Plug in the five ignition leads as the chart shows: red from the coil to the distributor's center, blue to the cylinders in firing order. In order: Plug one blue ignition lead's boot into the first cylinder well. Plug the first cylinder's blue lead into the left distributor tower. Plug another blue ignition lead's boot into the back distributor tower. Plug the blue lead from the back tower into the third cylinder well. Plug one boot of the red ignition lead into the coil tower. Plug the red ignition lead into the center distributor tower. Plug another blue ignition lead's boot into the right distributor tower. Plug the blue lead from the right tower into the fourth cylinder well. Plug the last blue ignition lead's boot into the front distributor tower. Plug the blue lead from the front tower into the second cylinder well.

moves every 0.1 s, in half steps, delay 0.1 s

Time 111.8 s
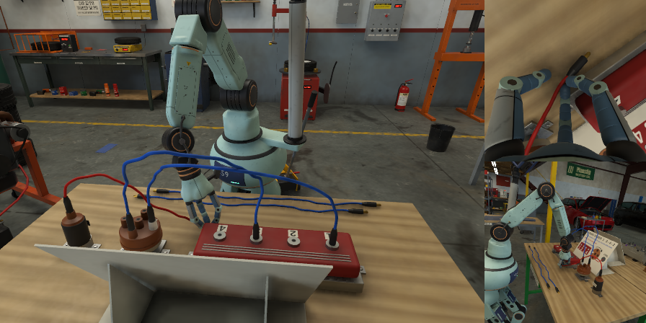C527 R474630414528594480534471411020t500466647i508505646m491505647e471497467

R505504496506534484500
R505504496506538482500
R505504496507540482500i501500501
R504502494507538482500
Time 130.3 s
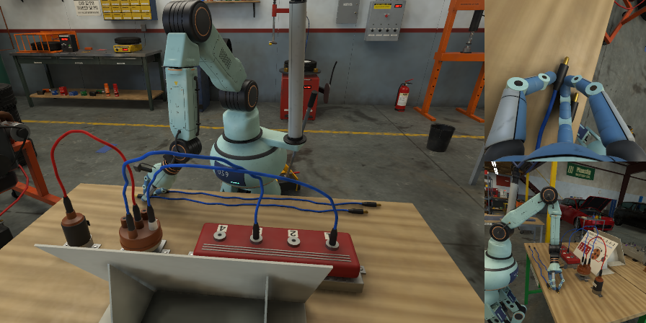C527 R417634463437575521521490597009t500476646i506502647m495503647e463503464

hold
R499504503
R501498502
R500484500
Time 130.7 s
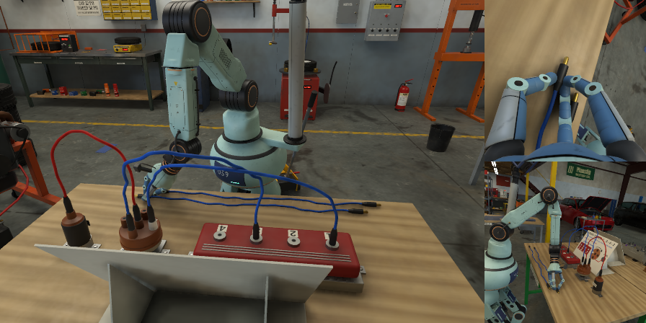C527 R417634463437575522521489597007t500477645i506501647m496502647e463503464

R499468498499502498500t500517493i475488481m524487481
R499452492490506498500t500514495i479490486m520489486
R500440485476510495500
R500430474460514493500i479490485
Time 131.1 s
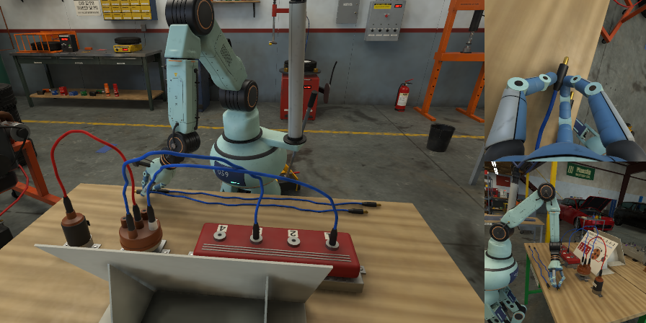C527 R417628463439576521523492597007t500477646i506501647m495502647e466498469

R499426466448520490500t500514494m520489485
R500428454436528482500
R502434447430530478500
R503448451438526476500t500516493i477489483m523487483
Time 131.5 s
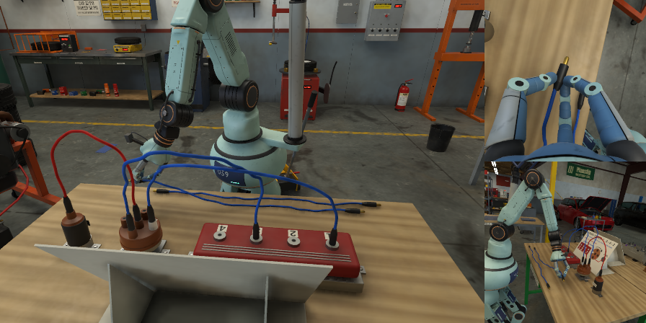C527 R417613455447585498538525589007t500477646i506501647m495502647e472484488

R505462456448524474500t500518492i475488480m525486480
R506470454453522470500t500520490i472486477m527485477
R508472442453522461500t500518492i475488480m525486480
R508472431450522454500t500520490i473486477m527485477
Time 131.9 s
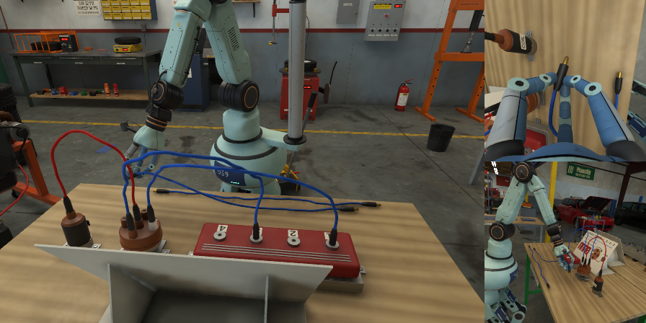C527 R418604443460587470560549564007t500477646i506501647m495502647e476479498

R507472425454522448500
R506470421459518444500
R507470423464514441500t500519491
R506468426468510440500
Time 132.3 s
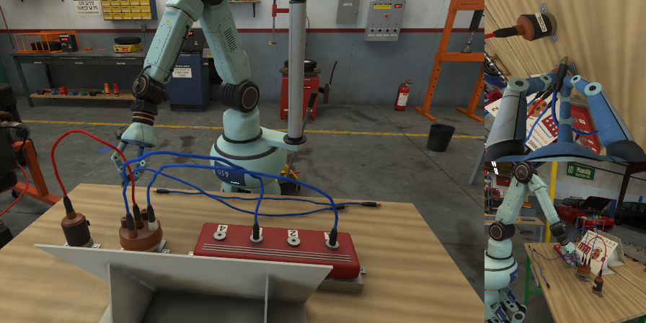C527 R421597427485582445584540536007t500478645i506501647m496503647e472480497

R505474430475506446500
R504482433482502451500
R507496440488498462500
R507508449493498473500
